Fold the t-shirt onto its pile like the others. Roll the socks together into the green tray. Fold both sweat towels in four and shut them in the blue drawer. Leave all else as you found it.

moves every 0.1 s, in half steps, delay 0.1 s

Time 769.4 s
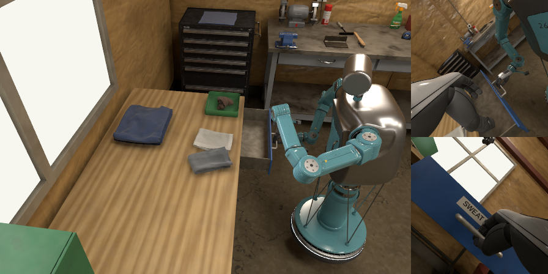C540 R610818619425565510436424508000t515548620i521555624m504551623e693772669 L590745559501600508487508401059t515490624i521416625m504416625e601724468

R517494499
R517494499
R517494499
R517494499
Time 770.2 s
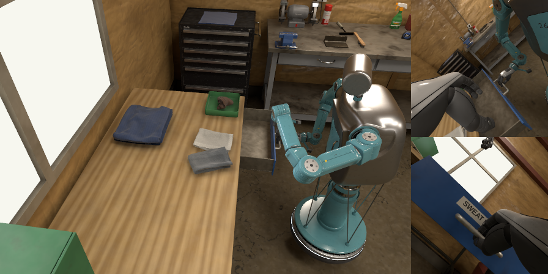C540 R615818618425565510436424508000t515548620i521555624m504551623e696772670 L590745559501600508487508401059t515490624i521416625m504416625e601724468

R517494499
R517494499
R515494500
R515494500
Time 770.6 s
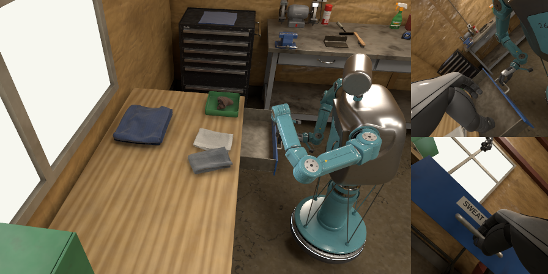C540 R617818618425565510436424508000t515548620i521555624m504551623e697772670 L590745559501600508487508401059t515490624i521416625m504416625e601724468

R517494499
R517494499
R517494499
R517494499
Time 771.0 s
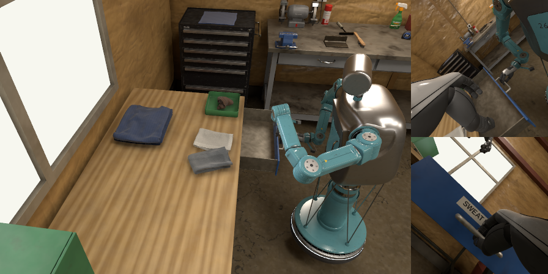C540 R620818618425565510436424508000t515548620i521555624m504551623e698771670 L590745559501600508487508401059t515490624i521416625m504416625e601724468

R517494499
R517494499
R517494499
R517494499
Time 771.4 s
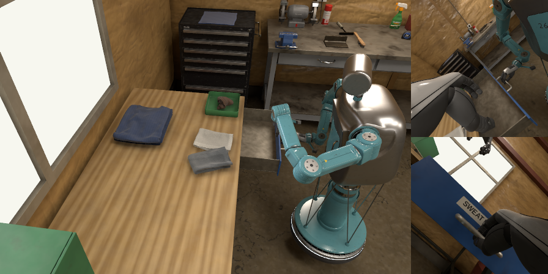C540 R622818617425565510436424508000t515548620i521555624m504551623e699771670 L590745559501600508487508401059t515490624i521416625m504416625e601724468

R517494499
R517494499
R517494499
R515494500
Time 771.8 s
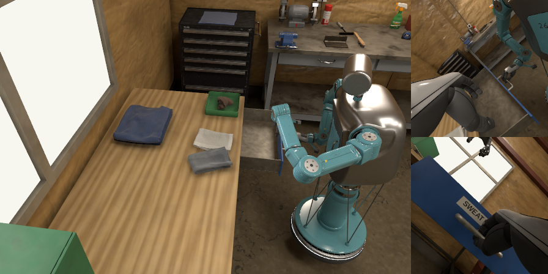C540 R625818617425565510436424508000t515548620i521555624m504551623e700771670 L590745559501600508487508401059t515490624i521416625m504416625e601724468

R515496500
R517496499
R517494499
R517494499
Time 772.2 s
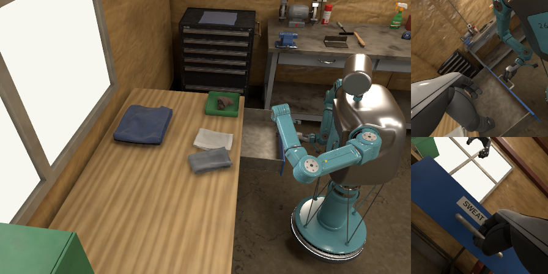C540 R627818617425565510436424508000t515548620i521555624m504551623e701771670 L590745559501600508487508401059t515490624i521416625m504416625e601724468

R517494499
R517496499
R517496499
R517494499
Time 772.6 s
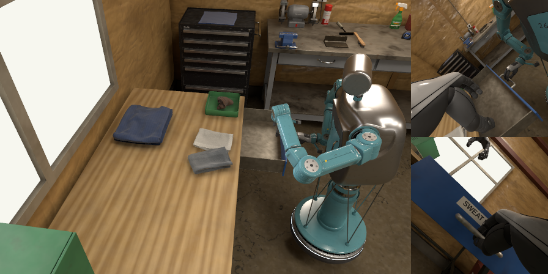C540 R629818616425565510436424508000t515548620i521555624m504551623e703770670 L590745559501600508487508401059t515490624i521416625m504416625e601724468

R517494499
R517496499
R517496499
R517496499
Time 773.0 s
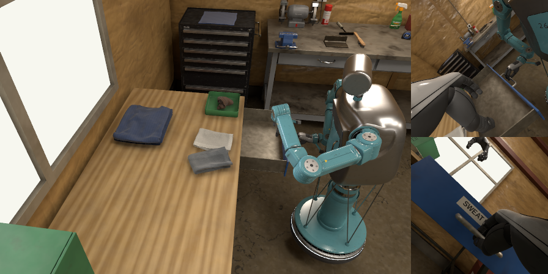C540 R632818616424565510436424508000t515548620i521555624m504551623e704770670 L590745559501600508487508401059t515490624i521416625m504416625e601724468

R517494499
R517494499
R517496499
R517496499
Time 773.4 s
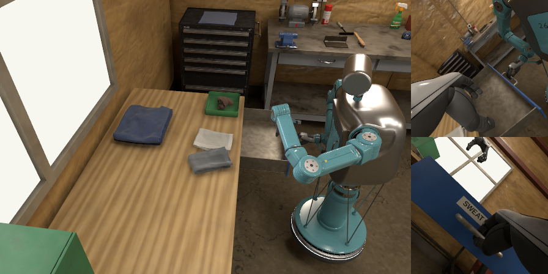C540 R634818616425565510436424508000t515548620i521555624m504551623e705770670 L590745559501600508487508401059t515490624i521416625m504416625e601724468

R517496499
R517496499
R517496499
R517496499
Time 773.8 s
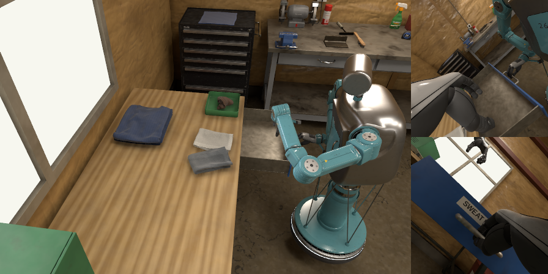C540 R637818615425565510436424509000t515548620i521555624m504551623e706770670 L590745559501600508487508401059t515490624i521416625m504416625e601724468

R517496499
R518496501
R517496499
hold
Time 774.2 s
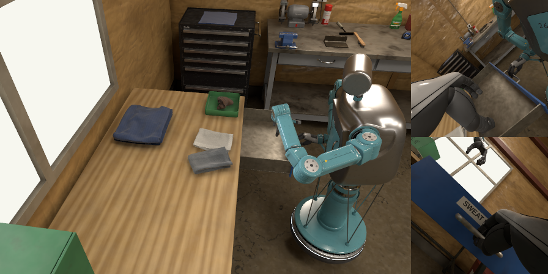C540 R639818615425565510436424508000t515548620i521555624m504551623e707769669 L590745559501600508487508401059t515490624i521416625m504416625e601724468

R507496501
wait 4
Rt502514493i499488495m500496498
Rt500499500i500499500m500499500
Ri500501500m500501500
R505496502t500499500i500501500m500502500
hold
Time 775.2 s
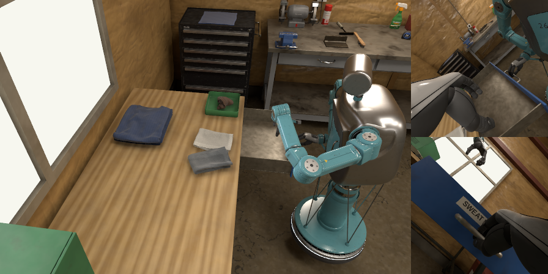C540 R640818615424565510436424508000t515546621i521557625m504553623e708769669 L590745559501600508487508401059t515490624i521416625m504416625e601724468

Rm500500499
Rt500499499i500501499m500501499
Rt500498499m500501499
Rm500501499
hold
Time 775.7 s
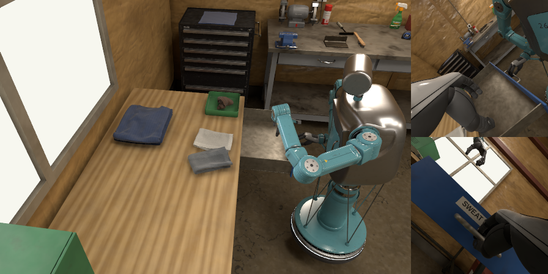C540 R640818615424565510436424508000t515543620i521559624m504556623e708769670 L590745559501600508487508401059t515490624i521416625m504416625e601724468

Rt500494502i500504500m500505500
R502498499t500491503i500506501m500507501
Rt500489503i500507501m500510501
R502498499t500491503i500503501m500506502
Rt500492501i500502500m500504501
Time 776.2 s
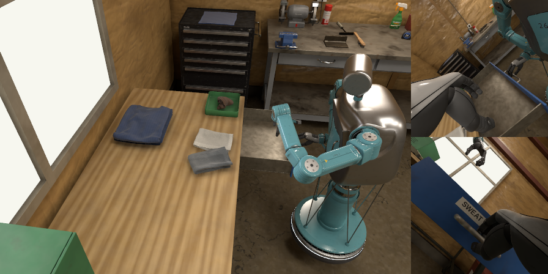C540 R641817615424565510436424508014t515535623i521565625m504563624e708769670 L590745559501600508487508401059t515490624i521416625m504416625e601724468

R503498501t500494501i500501500
R506496500t500494500i500503500m500503500
R514494498
R524484496t500495500i500504500m500504500
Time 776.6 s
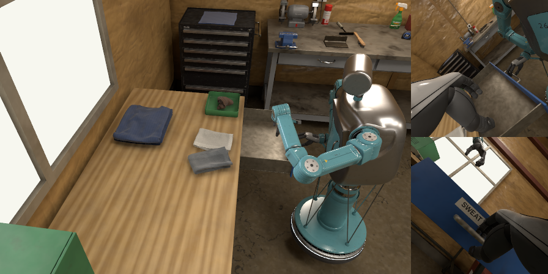C540 R641817615424565510436424509026t515527624i521567625m504568625e708768670 L590745559501600508487508401059t515490624i521416625m504416625e601724468

R534470494i500503500
R532460493502500506500t500496500i500504500m500503500
R518456497504500514500 L499500498
R506452500503500523500t501497500i500503500m500503500 L498500494
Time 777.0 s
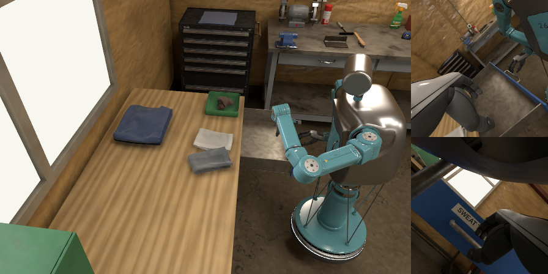C540 R647811614424564510437423508035t515522624i521571625m504572625e711766671 L590745559501600508487508401059t515490624i521416625m504416625e601724468

R501448502502500532500 L495500493
R499448503505498537500t500497500i500503500m500503500 L494500492500498500500
R499450503505500537500 L495500489
R496452502504500531500t500497500i500502500m500502500 L495500489500498500500
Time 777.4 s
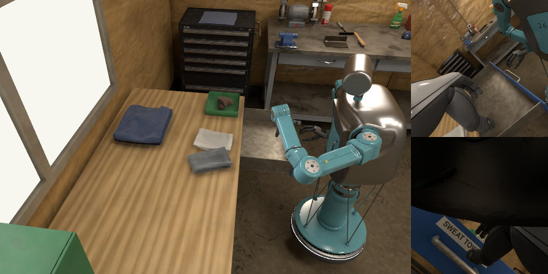C540 R648800614412546511454411506041t515519624i521575625m504575625e712766671 L590745558501600508488508401059t515490624i521416625m504416625e602724467

R496454500502500521500 L493500488
R488458503503500512500t500498500i500502500m500502500 L491500484500498500500i500499500
R474460504502498504500 L490502480500496500500
R456464508500496496500t500498500i500502500m500502500 L487502475500496500500t500501500i500499500m500499500
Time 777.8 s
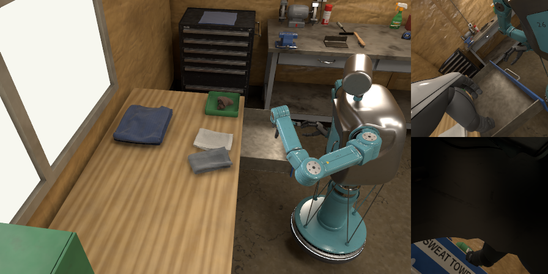C540 R646790615406531512469405504046t515516624i521577625m504577625e711765672 L588745555501600508489508401059t515490624i521416625m504416625e603725465

R439466510499496492500i500502500 L484504472500494500500
R426468514499494492500t500498500i500502500m500502500 L480504467500494500500t500502500i500499500m500498500
R416468516498492490500i500502500 L478504464500494500500
R411470515499492487500t500498500i500502500m500502500e456472529 L478506462498492501500i500498500
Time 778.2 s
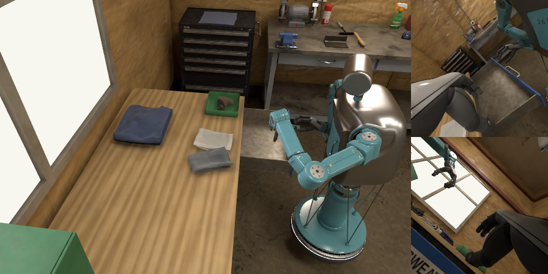C540 R634783616407535509465406503050t515515624i521579625m504579625e706761677 L585746549501600508493508401061t515491624i521415625m504415625e605725460

R409470516499492487500 L478506462498492501500
R412472517499490487500t500498500i500502500m500502500 L476506462500492500500t500502500m500499500
R417474515500490485500 L477506464500494500500i500499500
R440480512499492487500 L482504473500494500500
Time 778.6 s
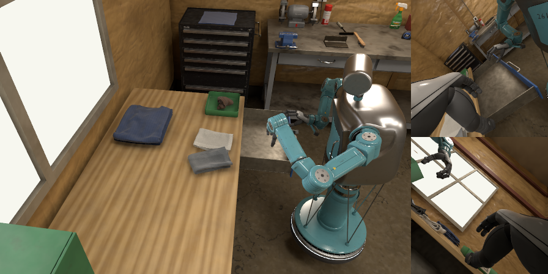C540 R616777620410544503456410501053t515513624i521581625m504581625e697755682 L580747541500600508498508400064t515492624i521413625m504414625e608726455

R472488505 L492502486
hold
hold
hold
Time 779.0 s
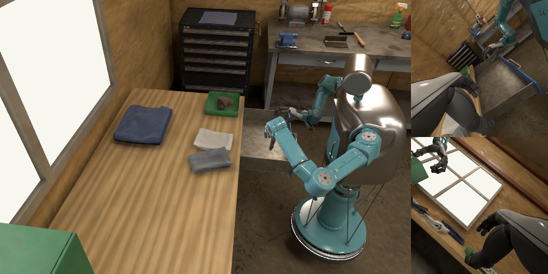C540 R608774621413549499451413500055t515512624i521582625m504582625e694752684 L578747538500600508501508400066t515494624i521413625m504413625e610726453

R478492505501496493500t500498500i500501500m500501500 L493502488500498500500m500499500
R457482507501492487500i500502500m500502500 L484504478500496500500t500501500i500499500m500498500
R447476507502488484500 L480506472500496500500
R448476506501486482500t500498500i500502500m500502500 L481506471500496500500i500498500
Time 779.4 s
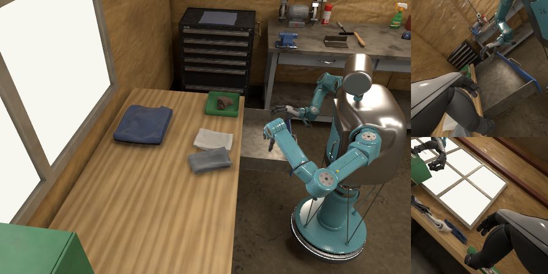C540 R602772621416554497446416497058t515511624i521583625m504583625e692750685 L576748535500600508503508400067t515494624i521413625m504412625e611726452

R448476506502486480500 L482504473500494500500i500499500
R450476504504484479500m500502500 L482504473500494500500t501502500i500499500m500499500
R451478501506484478500i500501500 L482506473500494500500e510494487
R452478500505482476500t500498500i500501500 L483506475500496500500i500499500m500499500
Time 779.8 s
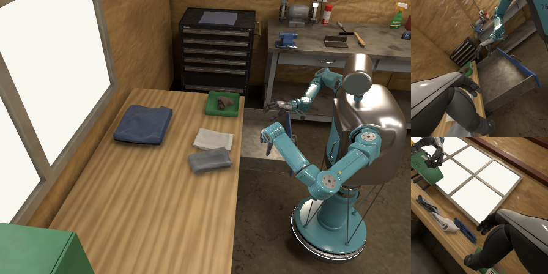C540 R592768622425566489435425488061t515509624i521585625m504585625e687743688 L572749529500600508506508401069t515495624i521411626m504411625e613727449

R454478499505482476500i500501500 L481506475500496500500t500501500
R456478499505480476500i500502500m500501500 L481506475500496500500i500499500m500499500
R457482496505480476500 L482506477500496500500
R460482497503480477500t500498500m500502500 L484506476500494500500t500501500i500499500m500499500
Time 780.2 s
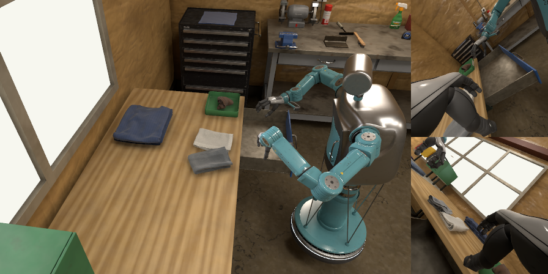C540 R583764622440578484426437475063t515508624i521586625m504586625e680737689 L568750524499600508509508401071t515496624i521410626m504410625e614726447

R462482496504478479500 L484506478
R465482495507478480500i500501500 L484504478498496501500t500501500i500499500m500499500
R469486493508478482500 L486504482498496501500
R474488494506478484500t501499500i500502500m500501500 L484504483500496500500t500501500i500499500
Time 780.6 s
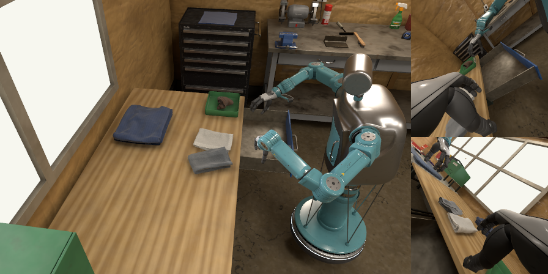C540 R575760621455587479422450461066t515506624i521587625m504587625e671732689 L565751519499600508513508401072t515497624i521410626m504410625e616727446

R476488495505480487500 L485504485500496500500
R479490496506480489500t500498500m500502500e466476492 L488504486500496500500t500501500i500499500m500499500
R482492494507478491500 L488504486500496500500
R482492494507478491500i500501500 L488504486500496500500t500501500
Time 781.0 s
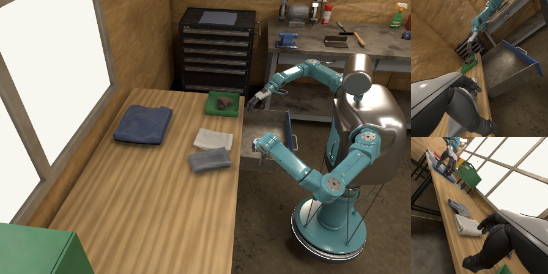C540 R571758620466591477425459448069t515505624i521589625m504589625e663726687 L562752516499600508515508402074t515497624i521409626m504409625e616727446

R482492494507478491500t500499500 L488504488
R482492494508478492500t500499500i500502500m500501500 L488504488500496500500t500501500i500499500m500499500
R484492494510478492500t500499500 L488504488
R484492494510476492500t500498500m500502500 L488504488500496500500
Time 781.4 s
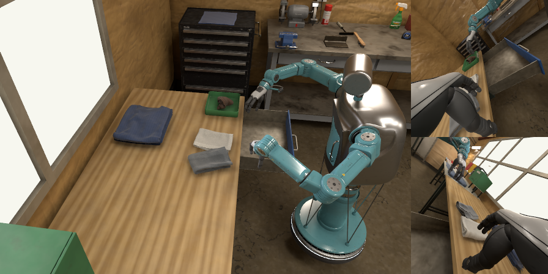C540 R567757618476594478432467434071t515504624i521590625m504590625e656725684 L559753513499600508518508402075t515498624i521408626m504408625e616727446

R484492494510476492500t500499500 L489504489
R486494493510476494500t500499500i500501500 L489504489501498502500t500501500
R488494492510476494500t500499500 L490502491501498502500
R488494492510474494500i500501500m500501500 L492502490500496500500
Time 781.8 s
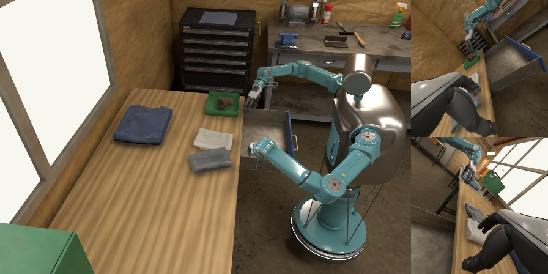C540 R565756617485597481444476421073t515503624i521591625m504591625e647724680 L557754511498600508520508402076t515499624i521408626m504408625e616728445

R488496492510474494500t500499500i500501500 L490502491
R491496493510474494500t500498500i500501500m500501500 L490504491500498500500i500499500m501499500
R492496492510474494500i500501500 L491504493500498500500
R492496492509474496500i500501500m500501500 L493504494500496500500m500499500
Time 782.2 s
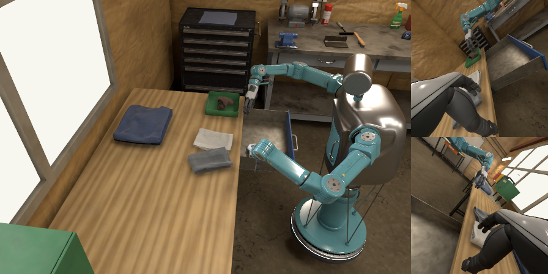C540 R563754616493599486459485410076t515501624i521592625m504592625e639723673 L555754509498600508522508403077t515499624i521407626m504407625e616728446

R492498492509476496500 L494502496
R495500493507480497500e474484474 L494502496
R498500496506486498500
R499500498504490498500
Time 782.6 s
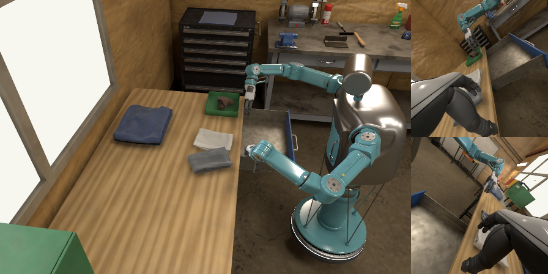C540 R562754614497600491474491404077t515501624i521593625m504593625e632721667 L554755508498600508523508403077t515499624i521407626m504407625e616728446

hold
hold
hold
B501500500
B509501500
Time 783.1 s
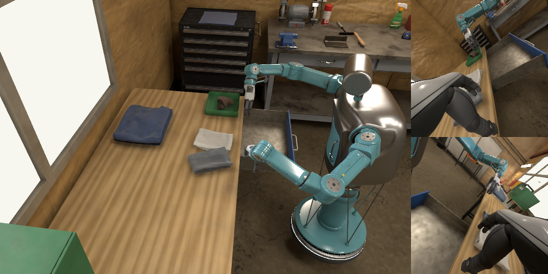C540 R562754614498600492477492403077t515501624i521593625m504593625e631720665 L554755508498600508523508403077t515499624i521407626m504407625e616728446

B524502500
B539504501
B550505501
L496502500 B554505501
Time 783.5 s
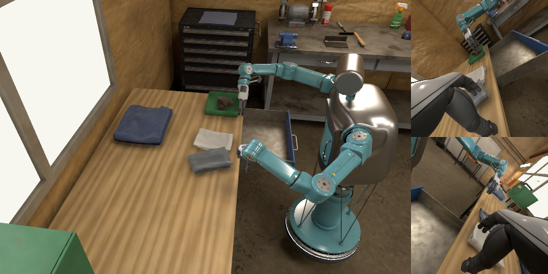C540 R550754615498600492477492403077t515501624i521593625m504593625e622720666 L542755508498600508523508403077t515499624i521407626m504407625e607728446

B552504501
B543504501
B530503501
B514502500
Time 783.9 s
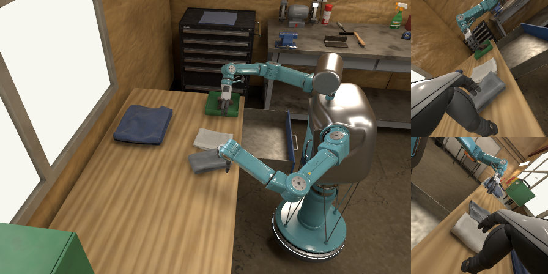C540 R528755616498600492477492403077t515501624i521593625m504593625e599720667 L520755509499600508523508403077t515499624i521407626m504407625e585728447

hold
hold
hold
hold
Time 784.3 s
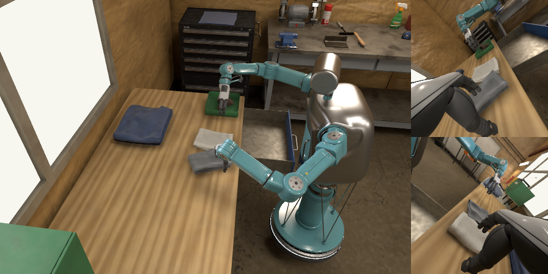C540 R527754615498600492477492403077t515501624i521593625m504593625e595720667 L519755509498600508523508403077t515499624i521407626m504407625e581728447

hold
hold
R495502489 L496502510
R488508477 L491508525t500499500i500501500m500501500
R476516458500498500500 L483514548t500495500i500502500m500502500
